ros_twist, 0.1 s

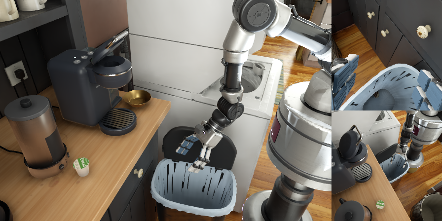R 453 232 862, 44 42 -79, 69 -72 0, 90. Camera 300 883 1573, 28 -76 -59, -94 -35 0

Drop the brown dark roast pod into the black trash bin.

twist: {linear: {x: 0.000, y: 0.000, z: 0.000}, angular: {x: 0.00, y: 0.00, z: 0.00}}
gripper: {position: 0.089}
